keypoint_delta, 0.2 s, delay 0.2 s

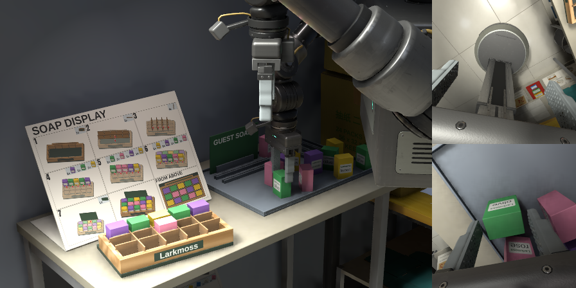R 157 753 1714, 0 100 0, -41 0 91, 58. L 82 393 1201, 0 100 0, 11 0 99, 110. Base. Camera 821, -1 36 93, 100 2 0

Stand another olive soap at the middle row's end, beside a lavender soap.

R499500500499500505503500496 L499500500 B500500500
